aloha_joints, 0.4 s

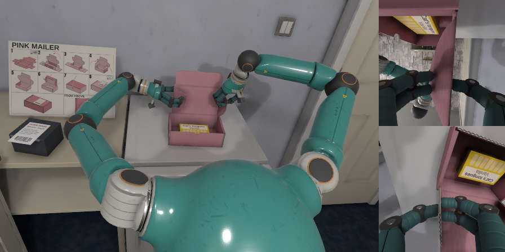R joints 151 75 -93 111 -80 79 148, 546 -151 147, 40 6 -91, -15 99 0, 0, tips 0 -10 129, 12 5 130, -12 5 130. L joints 107 53 -57 65 -24 73 13, 592 3 147, -26 -94 -20, 96 -27 0, 25, tips 0 21 128, 12 -20 130, -12 -22 129. Torso joints 322. Base. Camera -294 237 627, 80 -25 -55, -22 -97 11
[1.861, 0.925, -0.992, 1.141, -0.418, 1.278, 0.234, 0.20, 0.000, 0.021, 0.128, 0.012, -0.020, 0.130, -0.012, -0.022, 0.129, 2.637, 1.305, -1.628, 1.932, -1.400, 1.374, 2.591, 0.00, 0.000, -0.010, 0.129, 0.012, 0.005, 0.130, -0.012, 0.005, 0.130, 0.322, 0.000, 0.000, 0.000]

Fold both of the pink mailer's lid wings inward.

[1.854, 0.924, -0.992, 1.141, -0.420, 1.277, 0.227, 0.03, 0.000, 0.015, 0.127, 0.012, -0.013, 0.128, -0.012, -0.018, 0.129, 2.637, 1.304, -1.628, 1.931, -1.401, 1.375, 2.591, 0.00, 0.000, -0.003, 0.125, 0.012, 0.001, 0.128, -0.012, 0.000, 0.127, 0.322, 0.000, 0.000, 0.000]
